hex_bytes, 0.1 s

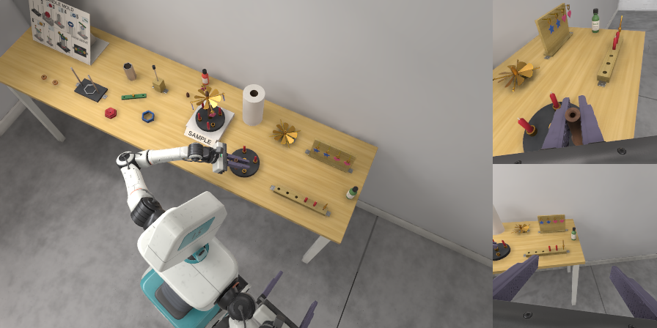R 181 1238 121, 51 53 68, 76 10 -64, 128. L 28 1543 692, 82 58 4, 5 0 -100, 15. Base. Camera 1642, 2 91 41, 100 -2 0

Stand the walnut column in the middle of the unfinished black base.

8008008008008008000007F27FF7FB800800800F2D800800800
